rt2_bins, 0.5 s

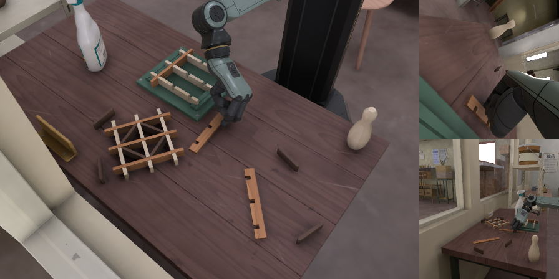R 611 -13 19, 50 -6 -87, 14 99 1, 0, tips 27 53 96, 23 59 149, 8 52 90, -13 48 80. Base. Camera 1151 296 777, -50 -33 -80, -52 85 -2

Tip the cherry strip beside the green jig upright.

0 125 114 129 128 128 128 255 128 128 128 128 126 127 128 128 128 128 128 128 128 128 128
